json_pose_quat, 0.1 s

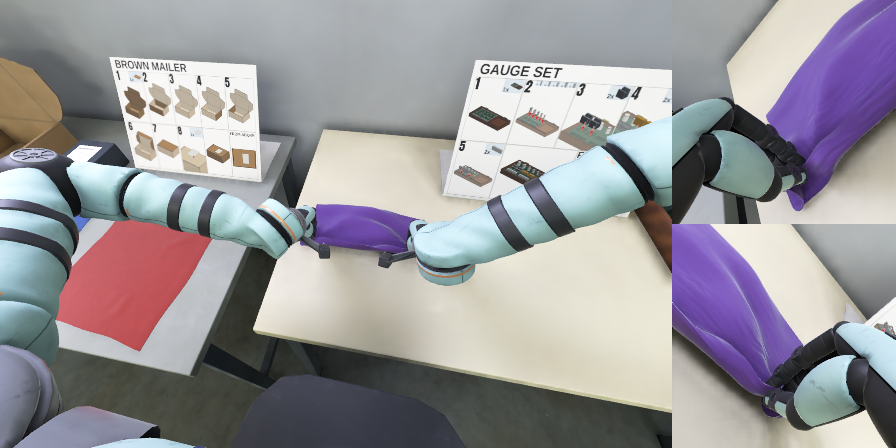R 460 -71 20, 5 0 -100, 100 2 5, 0, tips 13 37 102, 18 46 105, 4 44 104. L 455 154 21, 6 0 -100, -100 -2 -6, 0, tips 15 -36 104, 18 -46 106, 5 -41 104. Base. Head 11 46. Camera 139 17 516, 58 14 -80, 20 -98 -3
{"right": {"position": [0.460, -0.071, 0.020], "rotation": [0.019, 0.699, 0.714, 0.019], "gripper": 0.000, "thumb": [0.013, 0.037, 0.102], "index": [0.018, 0.046, 0.105], "middle": [0.004, 0.044, 0.104]}, "left": {"position": [0.455, 0.154, 0.021], "rotation": [0.020, -0.714, 0.700, -0.021], "gripper": 0.000, "thumb": [0.015, -0.036, 0.104], "index": [0.018, -0.046, 0.106], "middle": [0.005, -0.041, 0.104]}, "base": [0.000, 0.000, 0.000], "head": [0.201, 0.800]}

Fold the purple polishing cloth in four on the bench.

{"right": {"position": [0.455, -0.071, 0.017], "rotation": [0.018, 0.699, 0.714, 0.019], "thumb": [0.017, 0.062, 0.088], "index": [0.016, 0.027, 0.095], "middle": [0.004, 0.037, 0.100]}, "left": {"position": [0.450, 0.155, 0.017], "rotation": [0.019, -0.714, 0.700, -0.019], "thumb": [0.018, -0.065, 0.087], "index": [0.015, -0.021, 0.093], "middle": [0.004, -0.034, 0.100]}}
